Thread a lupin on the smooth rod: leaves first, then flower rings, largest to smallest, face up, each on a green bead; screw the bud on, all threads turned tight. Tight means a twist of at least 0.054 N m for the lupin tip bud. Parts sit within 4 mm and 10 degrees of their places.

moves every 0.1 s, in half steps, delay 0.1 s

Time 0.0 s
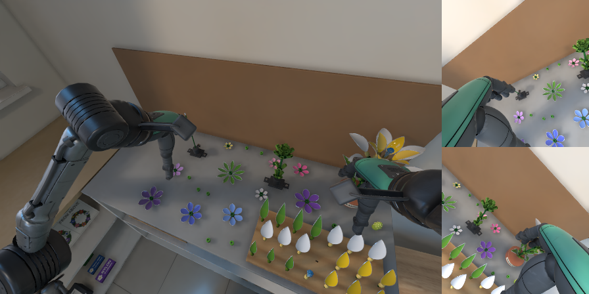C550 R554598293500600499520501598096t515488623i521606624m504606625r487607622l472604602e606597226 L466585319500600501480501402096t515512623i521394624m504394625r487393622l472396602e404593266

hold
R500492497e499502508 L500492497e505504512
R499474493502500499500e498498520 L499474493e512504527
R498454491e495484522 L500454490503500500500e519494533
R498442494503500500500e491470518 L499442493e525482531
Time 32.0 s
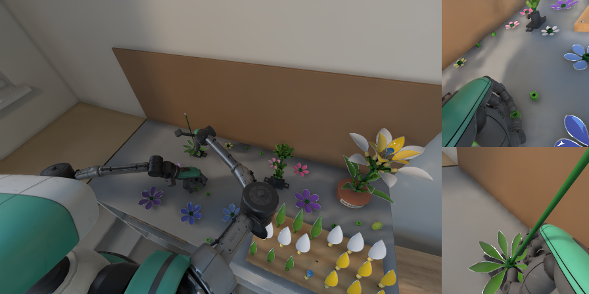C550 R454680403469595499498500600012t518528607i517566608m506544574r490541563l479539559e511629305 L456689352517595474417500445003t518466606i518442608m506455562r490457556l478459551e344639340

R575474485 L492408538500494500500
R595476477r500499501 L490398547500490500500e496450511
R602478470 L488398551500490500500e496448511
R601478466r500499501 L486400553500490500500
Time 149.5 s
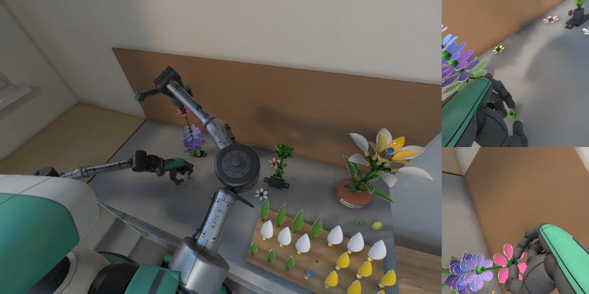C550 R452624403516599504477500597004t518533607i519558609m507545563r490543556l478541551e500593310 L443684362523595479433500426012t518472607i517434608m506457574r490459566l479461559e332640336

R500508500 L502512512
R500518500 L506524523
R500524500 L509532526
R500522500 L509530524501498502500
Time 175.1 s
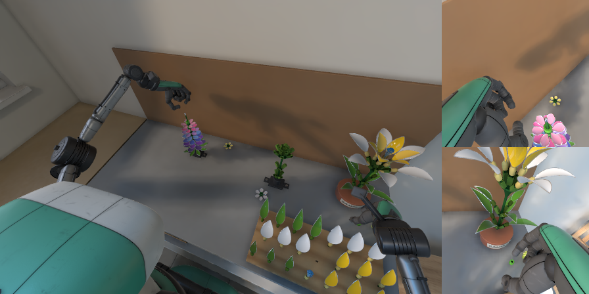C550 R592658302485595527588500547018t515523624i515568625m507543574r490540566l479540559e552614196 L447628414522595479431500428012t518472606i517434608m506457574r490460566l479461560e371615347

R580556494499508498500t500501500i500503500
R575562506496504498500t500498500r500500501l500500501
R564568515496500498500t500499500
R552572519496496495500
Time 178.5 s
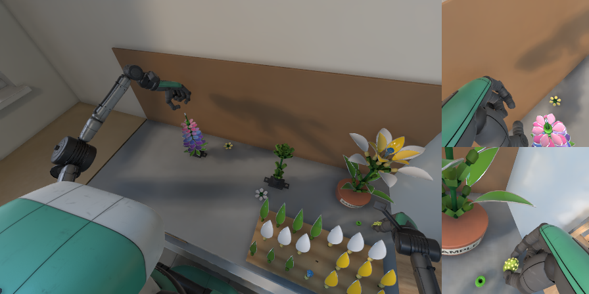C550 R616685305488597523588500547009t515530624i516564626m506543574r490540566l479539560e559618211 L447628414522595479431500428012t518472606i517434608m506457574r490460566l479461560e371615347

Rt501512496i501488496m500500497r500500497l501500497
Rt501514496i502487496
Rt501514496i502486496m500500497r500500497l501500497
Rm500500497r500500497
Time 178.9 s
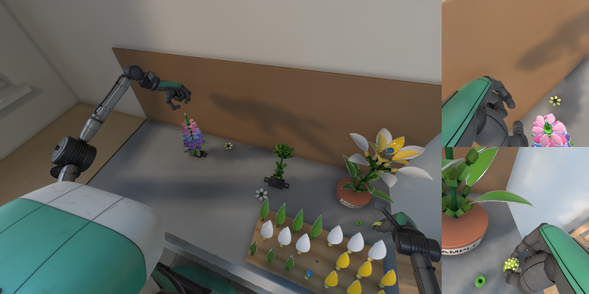C550 R616685305488597523588500547007t515531624i515562625m506543572r490540564l479539557e559618211 L447628414522595479431500428012t518472606i517434608m506457574r490460566l479461560e371615347

Rm500500497l500500498
Rm500500497r500500497l500500498
hold
R496486498m500500497r500500497l500501498
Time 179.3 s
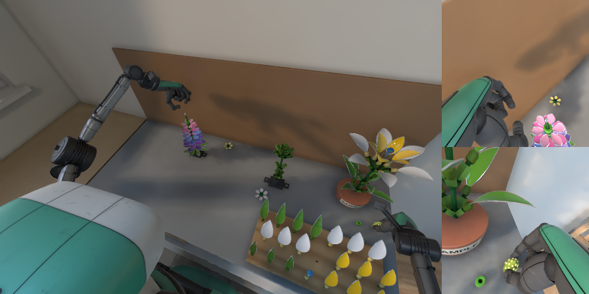C550 R616685305488597523588500547007t515531624i515562626m506544568r491540560l479539554e559618211 L447628414522595479431500428012t518472606i517434608m506457574r490460566l479461560e371615347

R492464496
R477438491500502500500t502514496m500500497r499501498l500501498
R455420483500506500500
R434414479500508500500
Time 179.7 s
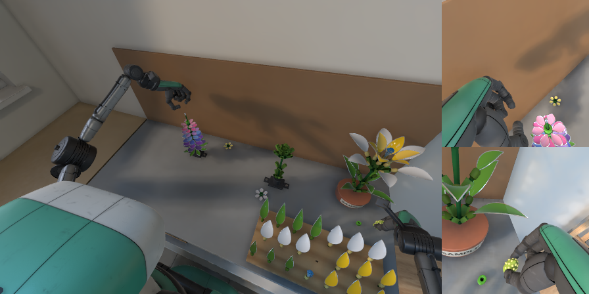C550 R613677304488597523589500546007t515531624i515562626m506544565r490541557l479541552e558617208 L447628414522595478431500428012t518472606i517434608m506457574r490460566l479461560e371615347

R419418481500508500500m500501498r500501499l500501499
R408428492e484496461
R400442507
R397454525500496503500r500502499
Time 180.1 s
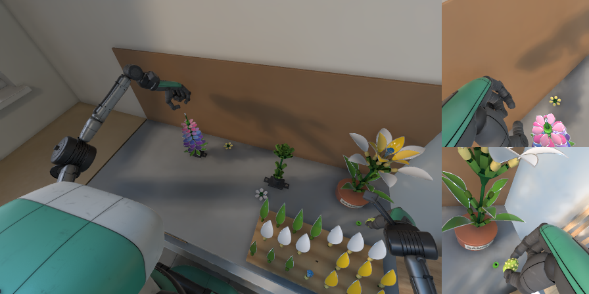C550 R597661301490597524591499542008t515531624i515562626m506545563r490542556l478542551e554614198 L447627414522595479431500428012t518472606i517434608m506457574r490460566l479461560e371615347

R397466538498492501500
R397476551498488501500
R398484558498486501500
R399490560501486502500
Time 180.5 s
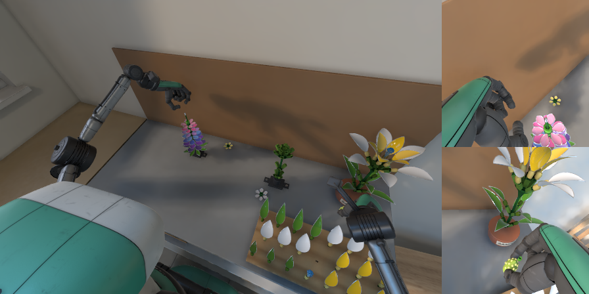C550 R573655311488597522588500548008t515531624i515562626m506545562r490543556l478542551e556615203 L447627414522595479431500428012t518472606i517434608m506457574r490460566l479461560e371615347

R398496558501488502500
R398504555501488502500
R398510555500488500500
R397512554500488500500e515504581
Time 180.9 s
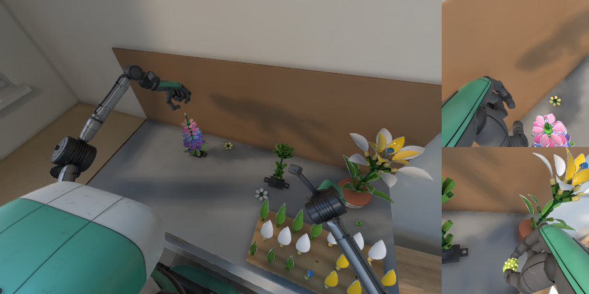C550 R553655323486597522583500555008t515531624i515562626m506545562r490543556l478542551e560616215 L447627414522595479431500428012t518472606i517434608m506457574r490460566l479461560e371615347

R397516554498488501500e513502582
R398518553500488500500
R401524553501488502500
R404528556501488502500
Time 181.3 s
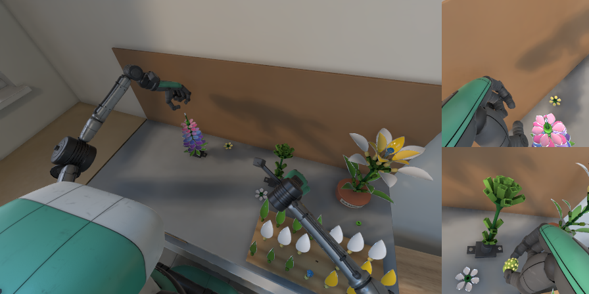C550 R534658332484597520579500561008t515531624i515562626m506545562r490543556l478542551e562617229 L447628414522595479431500428012t518472606i517434608m506457574r490460566l479461560e371615347

R410532564500488500500
R422536575500486500500
R435536587500484500500e473514597
R452536596500482500500
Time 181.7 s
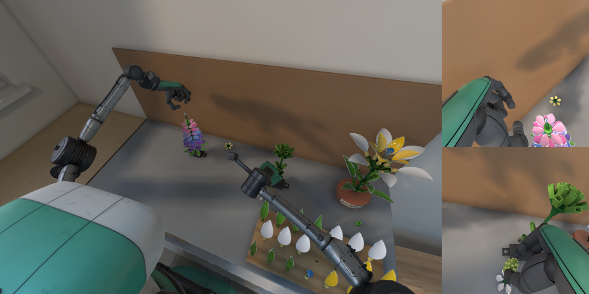C550 R516666349482597518572501569008t515531624i515562626m506545562r490543556l478542551e558621254 L447628414522595479431500428012t518472606i517434608m506457574r490460566l479461560e371615347

R468536603502480499500
R485544605503478500500
R501548605503478500500
R511550589501482502500e468516549
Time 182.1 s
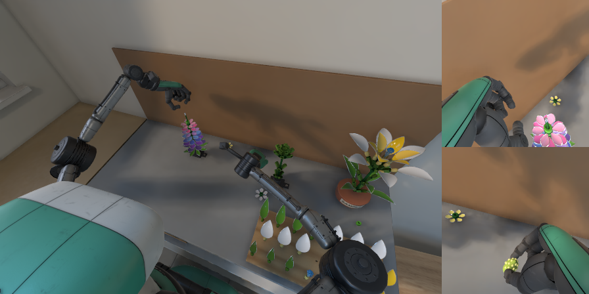C550 R511675370479597515561501579008t515531624i515562626m506545562r490543556l478542551e551625269 L447628414522595479431500428012t518472606i517434608m506457574r490460566l479461560e371614347

R511550564503488500500
R509542536503492500500
R507532515
R505520503502500499500
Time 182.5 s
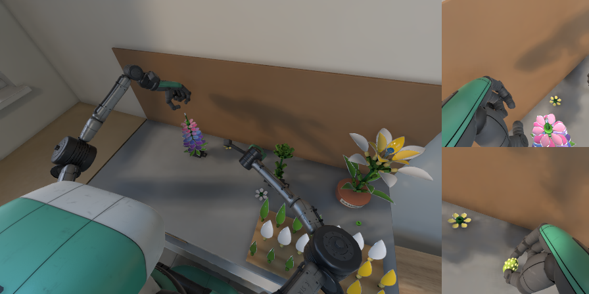C550 R512684379478596514556501583008t515531624i515562626m506545562r490543556l478542551e546628274 L447628414522595479431500428012t518472606i517434608m506457574r490460566l479461560e371615347

hold
hold
hold
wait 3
R502500499
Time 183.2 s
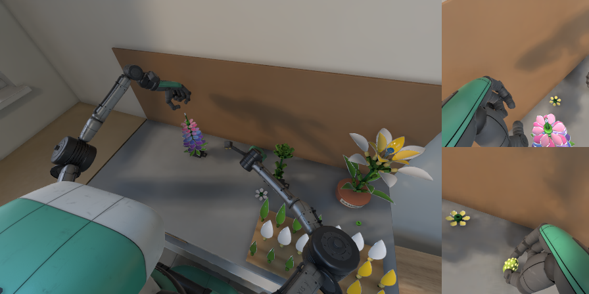C550 R513685379479597515556500583008t515531624i515562626m506545562r490543556l478542551e546629274 L447628414522595479431500428012t518472606i517434608m506457574r490460566l479461560e371615347

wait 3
Rt501507498i501493498
Rt500499500i500499500
Ri500501500
Rt500499500i500502500
Rt500499500i500502500
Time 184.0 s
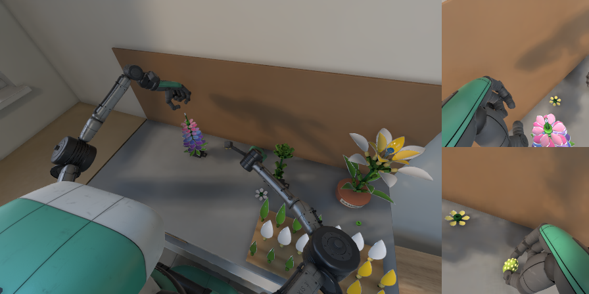C550 R513685379479597515556500583010t515529624i515563626m506545562r490543556l478542551e547629274 L447628414522595479431500428012t518472606i517434608m506457574r490460566l479461560e371615347

Rt500498500i500503500
Rt500493500i500507500m500499504r500498504l500499503
Rt500495500
Rm500498508r500498507l501498506
Rm500499507r500500504
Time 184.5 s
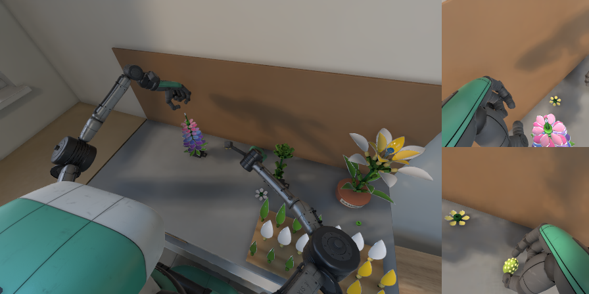C550 R513685379479597514556500583019t515523624i515570626m506544566r490541559l478541554e547629274 L447628414522595479431500428012t518472606i517434608m506457574r490460566l479461560e371615347

Rm500500506r500500504l500500503
Rl500500502
R500490500r500500502l500500502 L505492491
R500474500m500501501 L518482475
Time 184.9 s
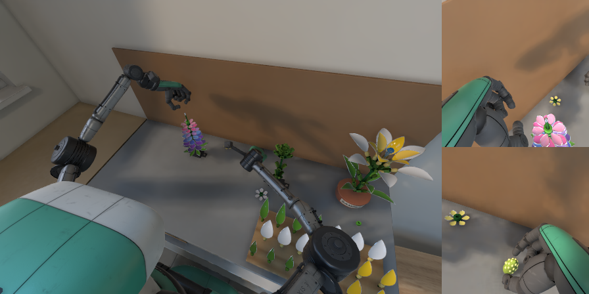C550 R513685379479597514556500583019t515523624i515571626m506543573r490541564l478540558e547629274 L447628414522595479431500428012t518472606i517434608m506457574r490460566l479461560e371615347

R499460496r500499501 L534476454501500502500
R499458486r500499501 L550480435503500503500
R496460473500502500500 L561498426
R494462455500504500500 L567522424501498502500
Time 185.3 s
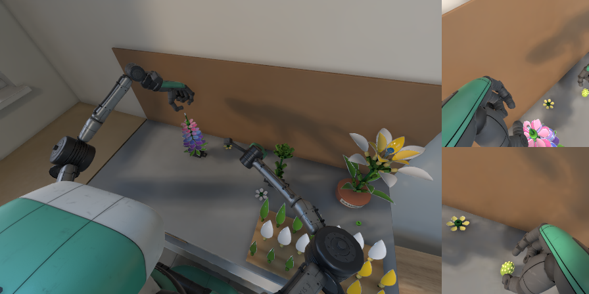C550 R513678377479597515556500583020t515523624i515571626m506544574r490540566l478539559e548626272 L455624404521596480431500428012t518472606i517434608m506457574r490460566l479461560e370615347

R495462437501506502500e530478457 L570544427501498502500e500514500
R494460417501506502500 L568556429501498502500
R499458405500508503500 L567562430
R507460398501508504500 L566564433498498501500
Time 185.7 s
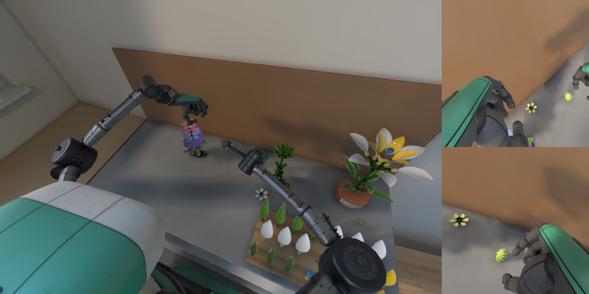C550 R511670364479596517560499580020t515523624i515571626m506544574r490540566l478539559e555623261 L468633390520596481432500427012t518472606i517434608m506457574r490460566l479461560e371618347

R523460401 L568566434498496501500
R538460407501502504500 L568566434500496500500
R552456416501500504500 L566566433500496500500
R562454424 L565564434499496498500e535522502
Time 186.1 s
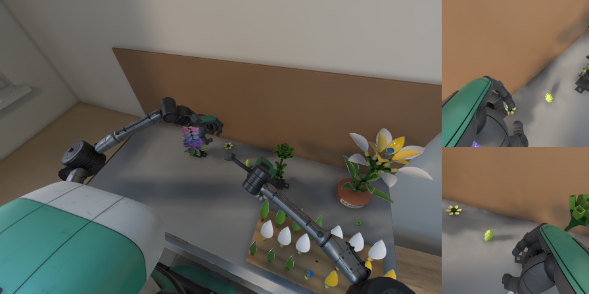C550 R517662345477595519563500578020t515523624i515571626m506544574r490540566l478539559e561620242 L482646376521596482434500425012t518472606i517434608m506457574r490460566l479461560e377624348

R568454429501498502500 L565564434499496498500e540520501
R573456435501496502500 L565564434499496498500
R577458437498494501500 L565564431500496500500
R580460437498494501500 L565562431500496500500
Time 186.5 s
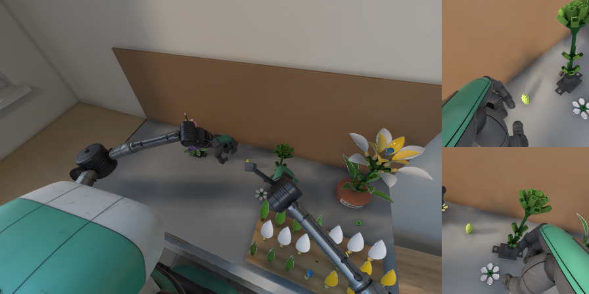C550 R531653331475595520561500579020t515523624i515571626m506544574r490540566l478539559e561616220 L496659363522596481436500423012t518472606i517434608m506457574r490460566l479461560e387629348

R580464437500494500500 L565562431499496498500
R577466437500492500500 L566560433500496497500
R566468445499494498500 L565560431500496497500e565528485
R551476458499496498500 L565558431500494500500e567524481
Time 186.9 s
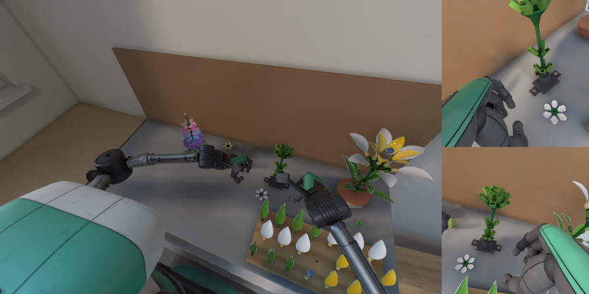C550 R544646319474595519558500582020t515523624i515571626m506544574r490540566l478539559e557614206 L507670351523595481437500422012t518472606i517434608m506457574r490460566l479461560e396634346

R529486476 L557552440
R512494490500498500500 L543538454499496498500
R503498497 L525524474
L511510488
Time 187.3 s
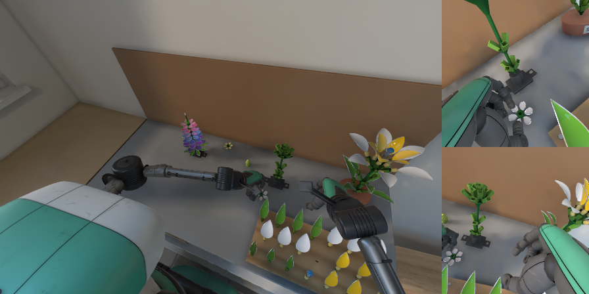C550 R552643313474595518556500583020t515523624i515571626m506544574r490540566l478539559e555613200 L520681338524595481440500420012t518472606i517434608m506457574r490460566l479461560e409639341

hold
hold
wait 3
R498500501
hold
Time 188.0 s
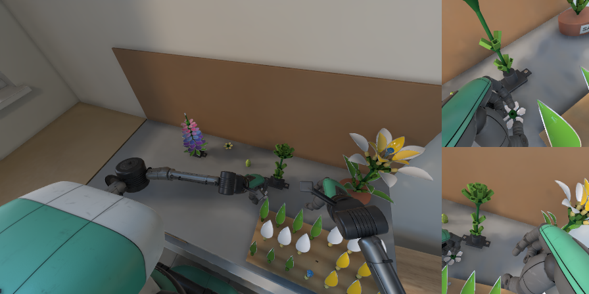C550 R552643313474595518556500583020t515523624i515571626m506544574r490540566l478539559e555613200 L521682337525595481440500420012t518472606i517434608m506457574r490460566l479461560e410640341

hold
hold
L502510512
L505524525
L506532529
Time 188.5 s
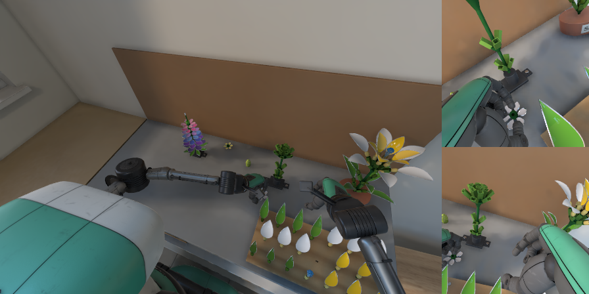C550 R552643313474595518556500583020t515523624i515571626m506544574r490540566l478539559e555613200 L521685339524595481440500420012t518472606i517434608m506457574r490460566l479461560e410640341

L507532525502500499500
L504526515
L501520504
L500510500
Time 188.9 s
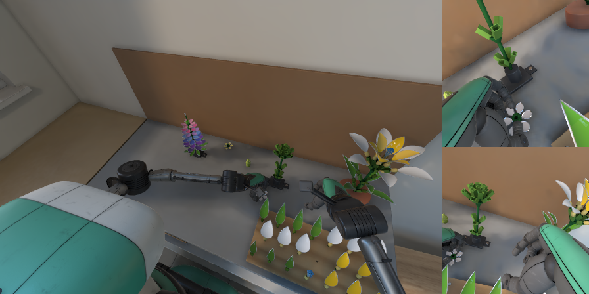C550 R552643313474595518556500583020t515523624i515571626m506544574r490540566l478539559e555613200 L522690343525595482440500420012t518472606i517434608m506457574r490460566l479461560e410643340

hold
hold
Lt500497500i501503499
Lt500495500i501505500
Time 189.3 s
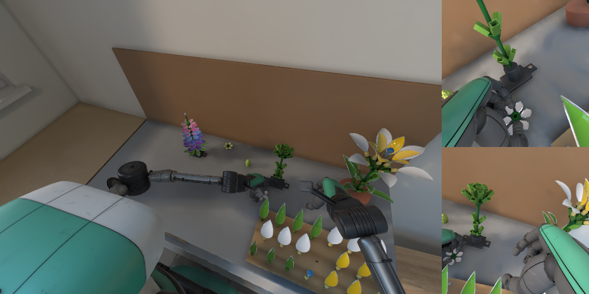C550 R552643313474595518556500583020t515523624i515571626m506544574r490540566l478539559e555613200 L522691343525595482440500420011t518472606i518435608m506457574r490460566l479461560e410643340

Li501505500
Li500505500
Li500505500
Lt500498500i500505500
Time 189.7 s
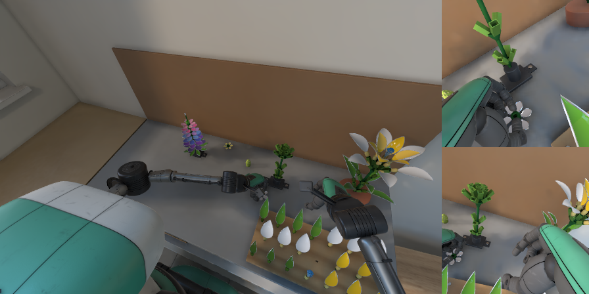C550 R552643313474595518556500583020t515523624i515571626m506544574r490540566l478539559e555613200 L522691343525595482440500420004t518467606i518440608m506457574r490460566l479461560e410643340

Lt500501499i500501499
Lt501498498i501503497m500500498r500500498l500499498
Lt501494497i501506496m500500497r500500497l501500497
Lm500500497r500500497l501499497
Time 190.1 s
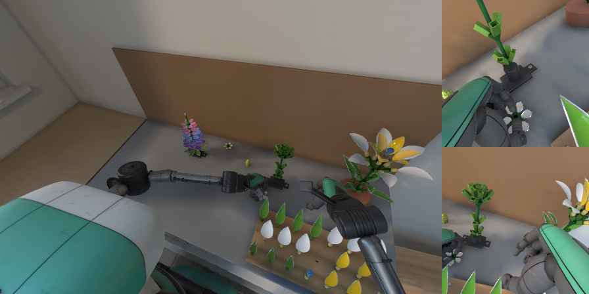C550 R552643313474595518556500583020t515523624i515571626m506544574r490540566l478539559e555613200 L522691343525595482440500420003t518468606i518442607m506457573r490460565l478461559e410643340

Lt500492497i501508497m500500497r500500497l501499497
Lm500500497r500500497
Lt500492496m500500497r500500497l500500498
Li502508496m500500497r500500497l500500498
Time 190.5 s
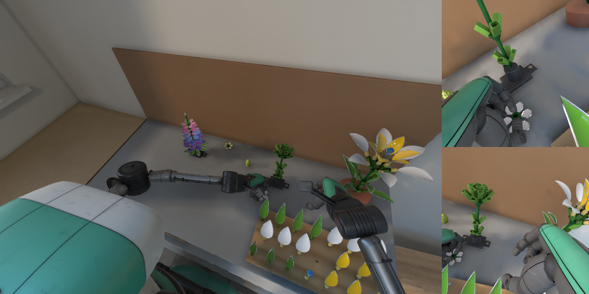C550 R552643313474595518556500583020t515523624i515571626m506544574r490540566l478539559e555613200 L522690343525595482440500420003t518467607i518442608m507457569r490460561l479460555e410643340

hold
Lm500500497r500499497l500499498
Rt500499500i500501500
Rt500492501i499510501
